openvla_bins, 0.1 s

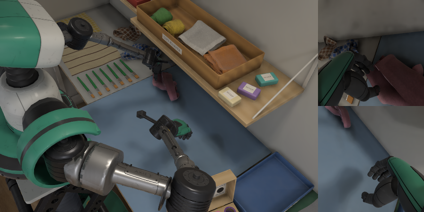R 58 128 1175, -1 66 75, 60 -60 53, 40, tips 15 19 124, 21 74 125, 4 74 125, -12 75 121, -27 77 109. L -9 -159 1561, -1 66 75, -21 73 -65, 37, tips 15 -21 124, 21 -73 125, 4 -73 125, -12 -73 121, -28 -76 109. Base. Camera 1092, 1 -67 -75

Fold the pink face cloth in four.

128 128 128 128 128 128 106 128 128 128 128 128 128 128 128 128 128 128 128 128 128 128 128 130 131 128 128 128 99 128 128 128 128 128 128 128 128 128 128 128 128 128 128 128 128 128 128
